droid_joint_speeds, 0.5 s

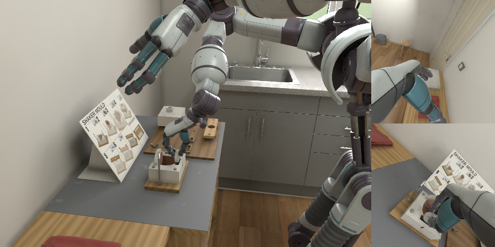R joints 113 20 -128 114 -136 67 -73, 612 12 124, 0 -13 -99, 100 8 -1, 8, tips 22 42 153, 30 71 154, 6 70 155. L joints 14 119 13 124 -106 80 -12, 600 499 606, 78 -4 -63, 19 -94 30, 119, tips 21 14 152, 30 -130 154, 6 -130 154. Torso joints 540. Base. Camera 345 1180 787, 18 -90 -41, -98 -20 1

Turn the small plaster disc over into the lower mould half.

[-0.02, 0.00, -0.01, 0.00, -0.02, 0.00, 0.01, 1.00, 0.000, 0.000, 0.000, 0.000, 0.000, 0.000, 0.000, 0.000, 0.000, 0.00, 0.00, 0.00, 0.00, 0.00, 0.00, 0.00, 0.00, 0.000, 0.000, 0.000, 0.000, 0.000, 0.000, 0.000, 0.000, 0.000, 0.000, 0.000, 0.000, 0.000]
